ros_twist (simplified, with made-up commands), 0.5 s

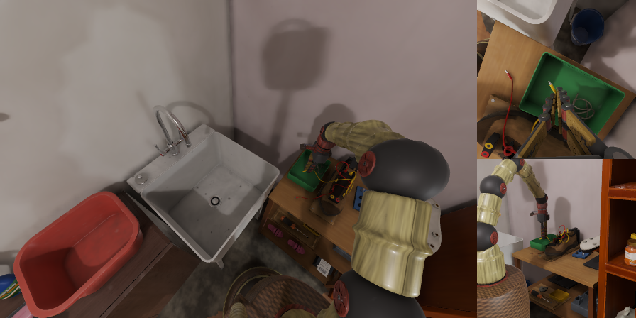R 643 251 78, 0 0 -100, 87 49 0, 1. Base. Head 39 54. Camera 35 240 841, 46 37 -81, 62 -78 0

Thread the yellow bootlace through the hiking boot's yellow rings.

twist: {linear: {x: 0.032, y: 0.011, z: 0.075}, angular: {x: 0.00, y: 0.01, z: 1.72}}
gripper: {position: 0.000}
cmd_vel: {linear: {x: 0.000, y: 0.000}, angular: {z: 0.000}}
head: {pan: 0.00, tilt: 0.00}
